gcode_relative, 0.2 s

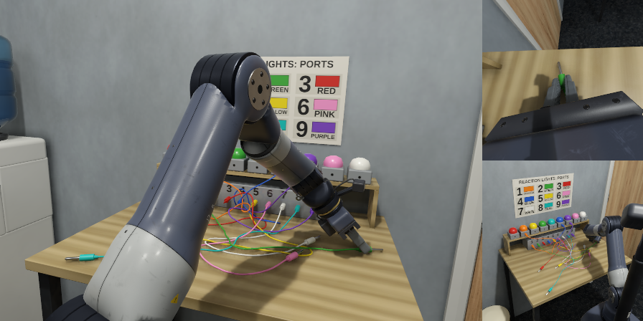R 581 -305 837, 20 -65 -73, -95 -30 1, 12. Base. Camera -175 -219 1175, 94 28 -20, 29 -96 3

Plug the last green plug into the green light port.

G91 G1 X-0.1 Y0.5 Z8.8 A0.0 B0.0 C0.0 S0.0
